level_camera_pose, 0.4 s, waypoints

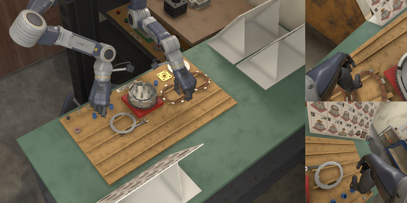R -144 1190 956, 1 100 5, -13 5 -99, 13, tips 18 27 107, 18 66 108, 7 44 74, -10 40 66, -22 39 60. L 173 1259 1095, 4 100 -5, -61 7 79, 14, tips 18 -27 107, 17 -67 108, 7 -44 74, -10 -40 66, -22 -39 60. Base. Camera 1303, 3 76 65, 100 -3 0
R464797489501600505487505401013t500500500i500500500m500500500r500500500l500500500 L543815524504600495439507579014t500500500i500500500m500500500r500500500l500500500 B500500500

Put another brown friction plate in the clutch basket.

R453803478500600500522500402013 L543815524504600495439507579013m500500499r500500499
